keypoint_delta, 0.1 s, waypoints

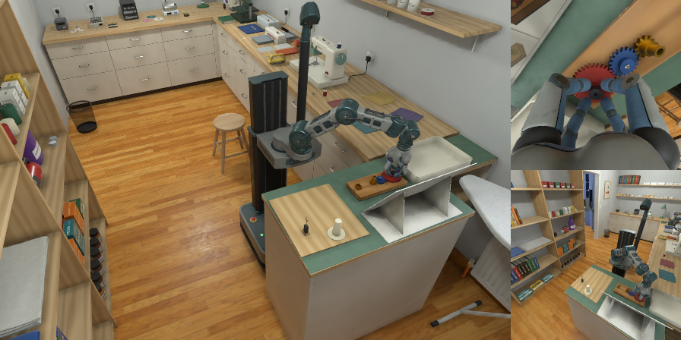R 648 1117 1332, -4 99 11, -43 -12 90, 32, tips 0 -26 157, 25 0 157, 0 25 157, -25 0 157. Base. Camera 2070, -2 63 77, 100 3 0

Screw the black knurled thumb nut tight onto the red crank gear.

R500501500506498508494500491t500500500i499500500m500499500r500500500 B500500500
